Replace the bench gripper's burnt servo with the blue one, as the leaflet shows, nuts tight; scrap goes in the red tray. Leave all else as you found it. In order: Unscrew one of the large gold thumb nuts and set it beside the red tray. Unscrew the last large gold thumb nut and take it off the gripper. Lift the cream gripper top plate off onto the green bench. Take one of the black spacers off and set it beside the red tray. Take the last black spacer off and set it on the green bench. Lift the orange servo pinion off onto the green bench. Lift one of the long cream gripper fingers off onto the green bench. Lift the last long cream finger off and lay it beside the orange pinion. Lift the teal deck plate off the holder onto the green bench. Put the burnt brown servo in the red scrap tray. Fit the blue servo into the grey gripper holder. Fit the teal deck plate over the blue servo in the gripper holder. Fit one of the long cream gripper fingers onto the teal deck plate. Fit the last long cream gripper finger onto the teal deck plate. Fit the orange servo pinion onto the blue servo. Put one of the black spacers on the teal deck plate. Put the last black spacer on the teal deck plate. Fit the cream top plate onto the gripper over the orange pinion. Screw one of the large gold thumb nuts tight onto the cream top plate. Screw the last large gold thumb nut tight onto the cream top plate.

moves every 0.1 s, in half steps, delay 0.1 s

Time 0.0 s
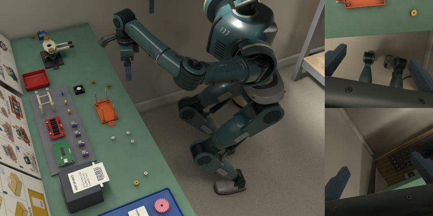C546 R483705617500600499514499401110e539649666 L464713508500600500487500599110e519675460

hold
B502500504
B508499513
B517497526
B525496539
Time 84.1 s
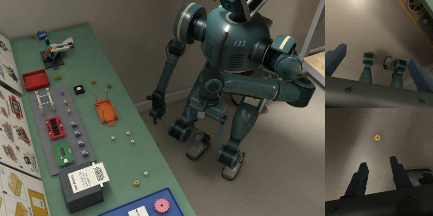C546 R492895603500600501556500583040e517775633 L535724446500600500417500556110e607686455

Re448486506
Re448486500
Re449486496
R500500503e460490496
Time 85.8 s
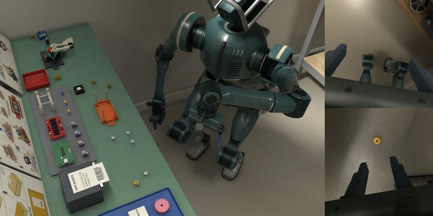C546 R492910604500600500556500583040e501785632 L535739446500600500417500556110e608700454

R500540500e501542501 L500540500e500542500
R499542499e500542500 L500542500e500542500
R501542499e500542500 L500542500e500542500
R500542500e500542500 L500542500e500542500
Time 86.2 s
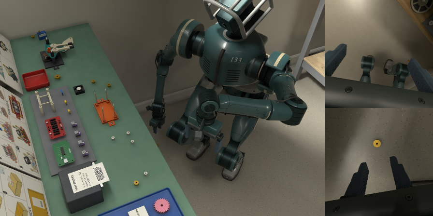C546 R492919604500600500556500583040e501794632 L535748446500600500417500556110e608709454

R500542500e500542500 L500542500e500542500
R500542500e500542500 L500542500e500542500
R500542500e500540500 L500540500e500542500
R500540500e499540501 L500540500e500540500
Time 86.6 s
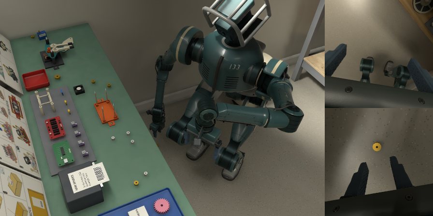C546 R492928603500600500556500583040e501804632 L535758446500600500417500556110e608719454

R500540500e500540503 L500540500e500540500
R500542500e501542501 L500542500e500542500
R500540500e500540500 L500540500e500542500
R500538500e499538501 L500540500e500540500
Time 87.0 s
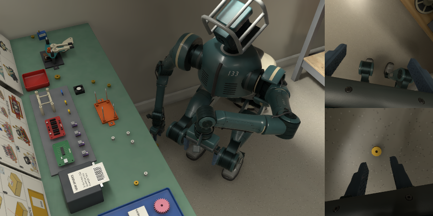C546 R492937604500600500556500583040e501813632 L535767446500600500417500556110e608728454

R500536500e498536504 L500536500e500538500
R500528500e497532511 L500528500e499534501
R499516501e498520510 L500516500e499522501
hold
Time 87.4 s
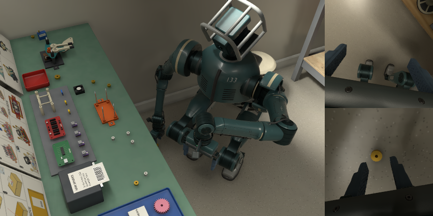C546 R492945603500600500556500583040e501821634 L535774446500600500417500556110e608736454

R500502500
hold
hold
hold
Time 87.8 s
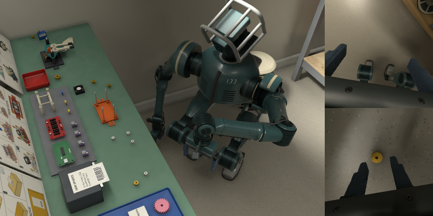C546 R492946604500600500556500583040e501822634 L535775446500600500417500556110e607737455

R499512496499508499493
R499526493499516499500
R497536494500512500500
R497540497499506501500
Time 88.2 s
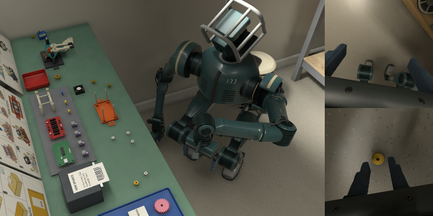C546 R492950602501600500562500579033e502824631 L535775446500600500417500556110e607737455

R497534500
R499524501501500501500
R499514499
hold
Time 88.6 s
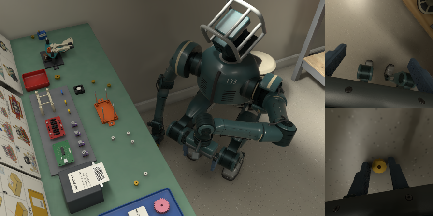C546 R492956602500600499563500578033e503829623 L535775446500600500417500556110e607737455

R500500500
R500500503500500500479
hold
R500500500
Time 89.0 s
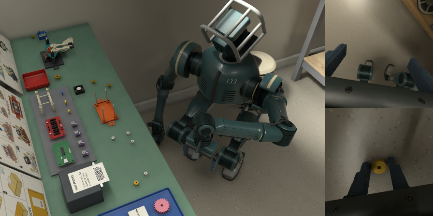C546 R492956602500600500563500578033e504829622 L535775446500600500417500556110e607737455

hold
hold
hold
hold
hold
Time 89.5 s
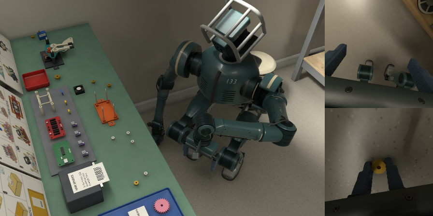C546 R492956602500600500563500578023e504829622 L535775446500600500417500556110e607737455

hold
hold
R500498500 L500498500
R500492500e497490500 L500492500e500490500
R500482500e497480497 L500482500e500480500
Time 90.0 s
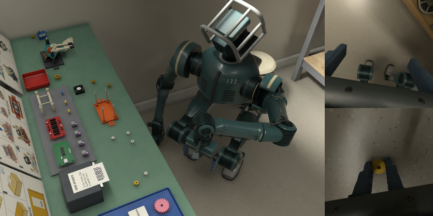C546 R492956602500600500563500578022e504829622 L535775446500600500417500556110e607737455

R499472499e500472497 L500472500e500472500
R500464500e500464500 L500466500e500466500
R503456500e500458506 L500458500e500460500
R500448500e498452513 L500450500e499454501
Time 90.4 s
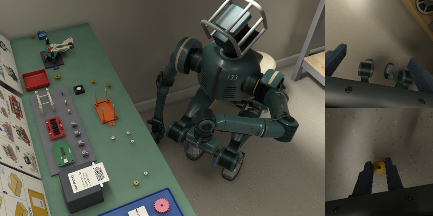C546 R492949602500600500563500578022e503823623 L535768446500600500417500556110e607731455

R500448500e498452513 L500448500e499452501
R500456500e498456504 L500454500e500456500
R500460500e501460499 L500460500e500460500
R499460499e501460499 L500462500e500460500
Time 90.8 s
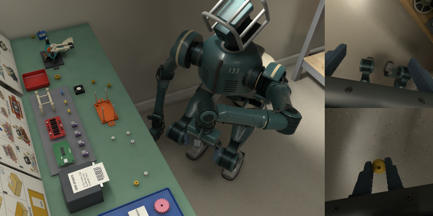C546 R492940602500600500563500578022e503813625 L535758446500600500417500556110e607721455

R500458500e501458501 L500460500e500460500
R501460501e500460500 L500460500e500460500
R500460500e500460500 L500460500e500460500
R499460499e499460499 L500462500e500460500
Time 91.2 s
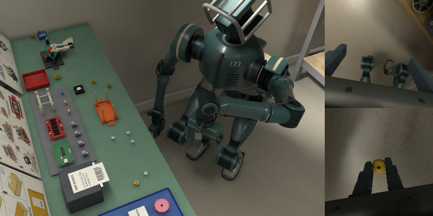C546 R492929602500600500563500578022e503804625 L535748446500600500417500556110e607712455

R500460500e500460500 L501460501e500460500
R500460500e500460500 L500460500e500460500
R501458501e500458500 L500458500e500458500
R500458500e500458500 L500458500e500458500
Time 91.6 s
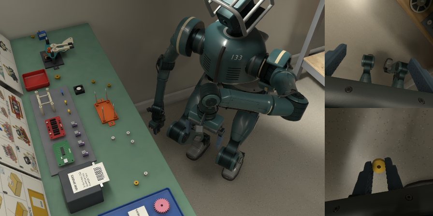C546 R492920602500600500563500578022e503795625 L535739446500600500417500556110e607703455

R500462500e500460497 L500462500e500460500
R500462500e500460497 L500462500e500460500
R500460500e500460497 L500462500e500460500
R500458500e500458500 L500458500e500460500
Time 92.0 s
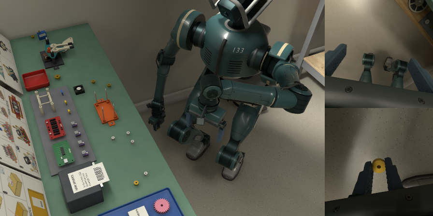C546 R492912602500600500563500578022e503786624 L535730446500600500417500556110e607694455

R500458500e500460500 L500458500e500460500
R500458500e500458500 L500458500e500458500
R500458500e500458500 L500458500e500458500
R500458500e500458500 L500458500e500458500
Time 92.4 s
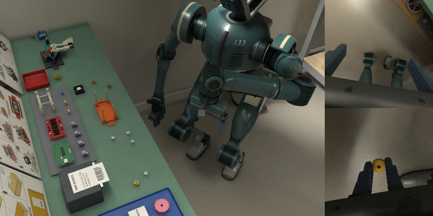C546 R492902602500600500563500578022e503777624 L535721446500600500417500556110e607685455

R500464500e500462494 L500464500e500460500
R500472500e500468483 L500472500e501464499
R500482500e500478486 L500482500e501476499
R500490500e502490496 L500492500
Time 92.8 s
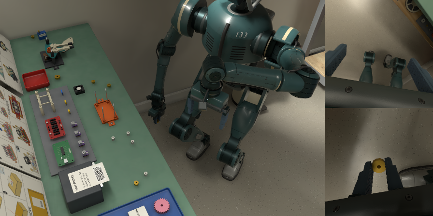C546 R492895602500600500563500578022e503768623 L535714446500600500418500557110e607676455

Re501498501
hold
R500500500
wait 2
Re508502503
Re521506505
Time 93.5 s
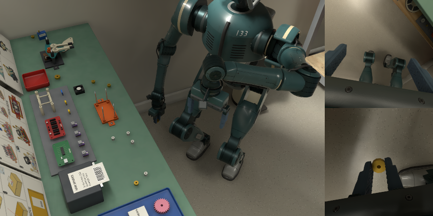C546 R492894602500600500563500578022e503767622 L535713446500600500417500556110e608675454

R500500500e530508505
Re531508501
R500500500e534508498
Re534508495
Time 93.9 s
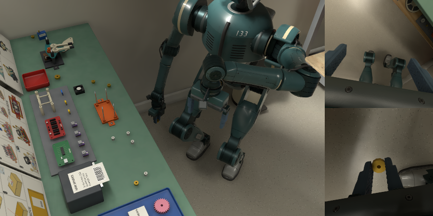C546 R492894602500600500563500578022e509768623 L535713446500600500417500556110e608675455

Re533508494
R501500499e531508490
Re531508487
R500500500e533510485
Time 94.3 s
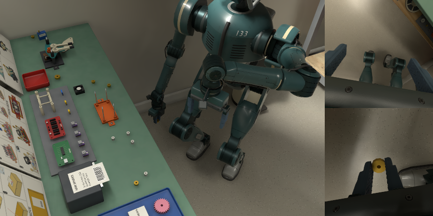C546 R492894602500600499563500578022e516770621 L535713446500600500417500556110e608675455

Re530510482
R499500499e527508480
R494490500501498501500e526502495
R489466505500492500500
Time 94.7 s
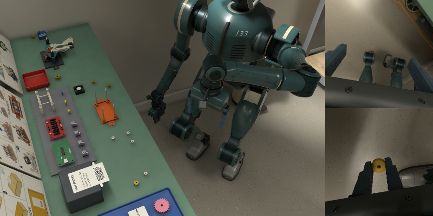C546 R492894602500600499563500578022e523772617 L535713446500600500417500556110e608675455

R481440509500486500500
R473418512500480500500
R469404513499478499500
R466398513499476499500
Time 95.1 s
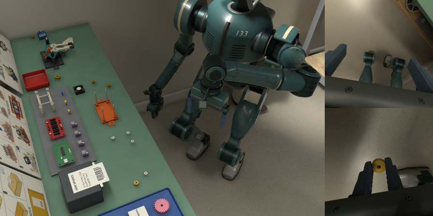C546 R488885604500600500557500582022e528767628 L535713446500600500417500556110e608675455

R466398513499476499500
R467400512500476497500
R469400513500476497500
R467400515499476499500
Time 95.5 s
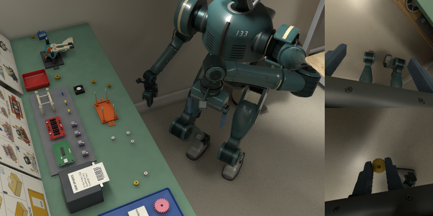C546 R480860608500600500539500592022e526757644 L535713446500600500417500556110e608675455

R467400515499476499500e477444549
R466398513500474500500e480444543
R469398513501474501500
R470396512500476503500e485442536
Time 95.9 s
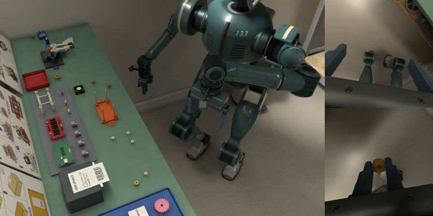C546 R472837612499600500521500598022e522744655 L535713446500600500417500556110e608675455

R473398509500476503500e496448531
R474394508498476504500e514462520
R476394506498476507500e535486508
R477394508500476508500e545508496
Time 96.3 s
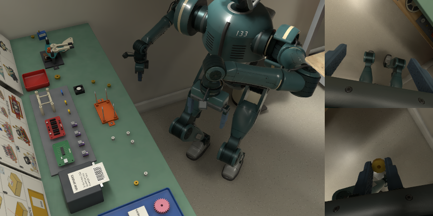C546 R466814615496600500502500600022e522733662 L535713446500600500417500556110e608675455

R480394508500478508500e544518488
R481392507498478510500e536524485
R480392505497476511500e523532481
R480392505497476511500e508540476
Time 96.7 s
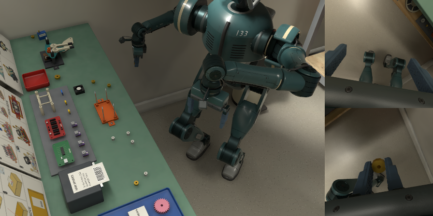C546 R462793617489599499487500599022e531736660 L535713446500600500417500557110e608675455

R483392505497476511500e489532480
R483394505495478510500e476508498
R482392504495476510500
R483394502494476511500e463468522
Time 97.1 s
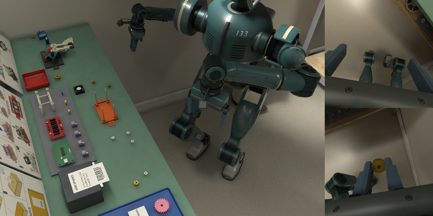C546 R458766619480598494468500595022e530741657 L535713446500600500417500556110e608675455

R482392501493476510500e457460524
R476390495494476508500
R469396485496478507500
R461406471496480504500
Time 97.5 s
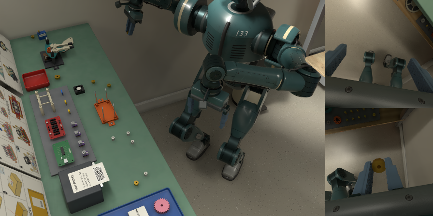C546 R455746620475596487453499588022e519733661 L535713446500600500417500556110e608675455

R452416455496482501500
R442434439500486497500
R437454428503492494500
R434474419504496493500
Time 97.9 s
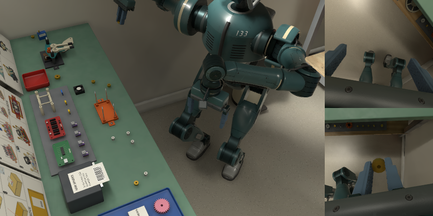C546 R444724611475595482440500580022e497722661 L535713446500600500417500556110e608675455

R436488418507498493500e398462448
R434492416507500493500e400472432
R434494416507500493500e413464431
R436494418507500493500e425450433
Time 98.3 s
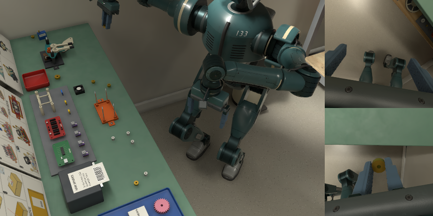C546 R430720593482597486438500579022e474712649 L535713446500600500417500557110e608675455

R436496418506500492500e435442432
R436496418506500492500
R434496419507502493500
R434496419507502493500e459418413
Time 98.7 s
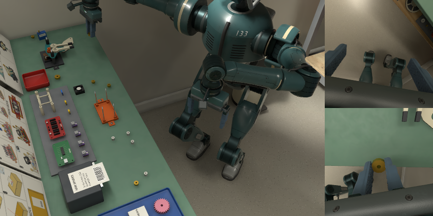C546 R416719575490599491438500578022e459699634 L535713446500600500417500556110e608675455

R434496419506500492500e467414404
R434492422506500492500e479410390
R440496428507500493500e489420381
R452494444506500497500e496450397
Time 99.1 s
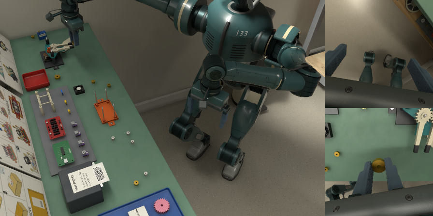C546 R402718557498600498438501578022e451680612 L535713446500600500417500556110e608675455

R468496464501500499500e498476428
R485500484e499492467
Re500498494
hold
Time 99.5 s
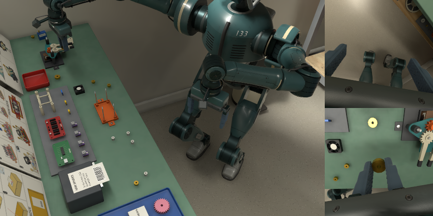C546 R395717548500600500438500579022e451673595 L535713446500600500417500556110e608675455

hold
B503499498
B511496493
R497500500 B523492484
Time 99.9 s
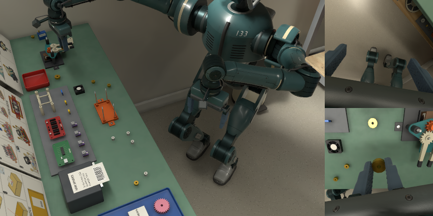C546 R394717548500600500438500579022e451673596 L534713446500600500418500557110e607675454

R496502498 B536487475
B546483468
B553480463
B556478460
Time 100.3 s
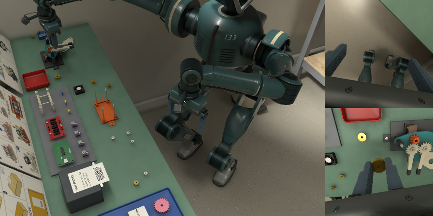C546 R381717552500600500444500583022e440673596 L513713441500600500422500562110e587675444

B554479461
B550481464
B543484469
B532488477
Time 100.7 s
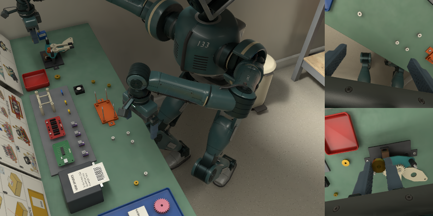C546 R361717561500600500453500588022e423673598 L481713436500600500429500570110e550675429

B520492485
hold
hold
hold
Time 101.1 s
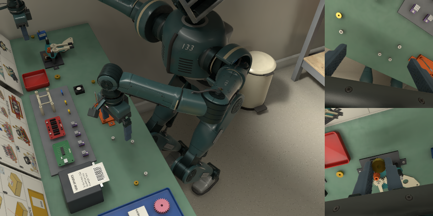C546 R349717567500600500459500591022e416673599 L461713434501600500433500575110e534675425

hold
hold
hold
hold
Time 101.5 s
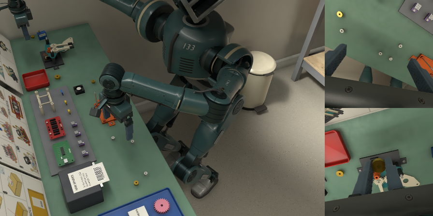C546 R350717567500600500458500591022e416673599 L462713434500600500433500574110e535675425

hold
R500498497
R497504494
R497542491500498500500e497504497
R496586490499498499500
R496604490497498500500
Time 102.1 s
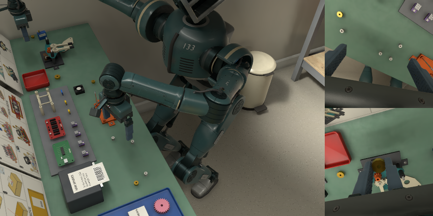C546 R350718566500600500458500591022e416673599 L462713434500600500433500574110e535675425

R497602491e493522501
R500590494e493510493
R500574497500498500500e495510491
R501550499e496508493
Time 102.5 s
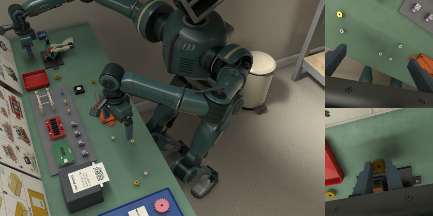C546 R349742563501600499457501590022e414678598 L462713434500600500433500574110e535675425

R500530500e499504496
R500512500
hold
hold
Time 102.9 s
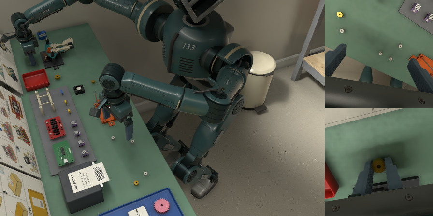C546 R349750563500600499457501590022e414679597 L462713434500600500433500574110e535675425

R500500500500500500500
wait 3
R500502500500500500510
R500502500500500500509
hold
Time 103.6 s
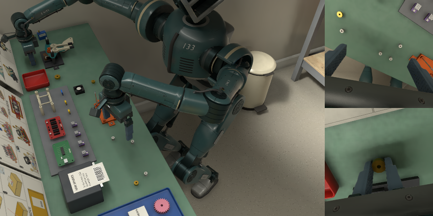C546 R349750563500600499457501590022e414679597 L462713434500600500433500574110e535675425

hold
R500498500
R500482500
R503462500
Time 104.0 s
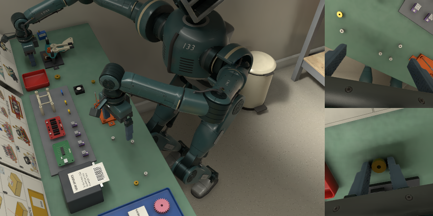C546 R349749563500600499457501590031e414679597 L462713434500600500433500574110e535675425

R514440500
R528426498499502499492
R550430497
R568444496
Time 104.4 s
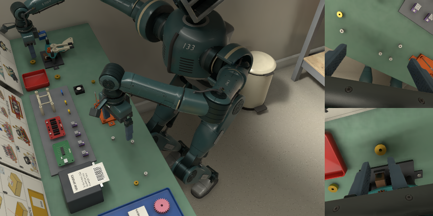C546 R354736563500600498457502590027e416673601 L462713434500600500433500574110e535675425

R578456495
R581462495e528498556
R567486495e519510543
R547512497e511514529
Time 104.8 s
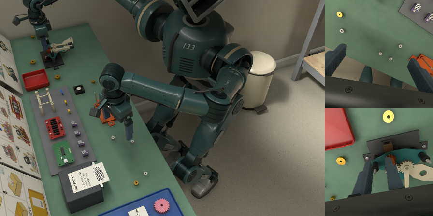C546 R370727562500600498457501590023e423670613 L462713434500600500433500574110e535675425

R526524498e502514514
R508520500
R503512500
hold
